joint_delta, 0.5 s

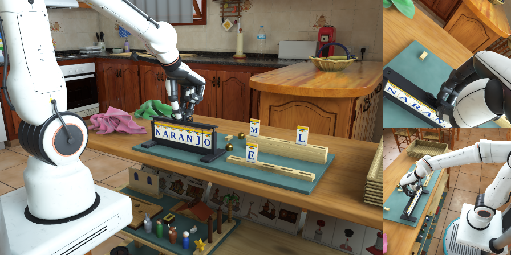R joints 5 -11 129 0 30 -20, 544 -7 142, 0 -1 -100, 100 2 0, 7, tips 21 52 176, 33 80 178, 9 80 178, -14 60 80, -31 60 72. Torso joints 395. Camera -351 -650 425, 79 54 -29, 56 -83 -1

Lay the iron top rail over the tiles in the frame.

R500503505505491500493t502520493i498491497m499490495r500500500l501500500
